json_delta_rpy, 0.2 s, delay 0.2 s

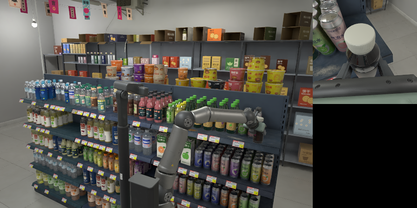R 571 -381 400, 77 -24 -59, -30 -95 0, 53. Base. Camera -851 -468 896, 84 48 -25, 49 -87 0

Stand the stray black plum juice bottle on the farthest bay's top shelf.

{"arm": {"position": {"x": 27.1, "y": -11.0, "z": -6.3}, "grip": 0.44}}
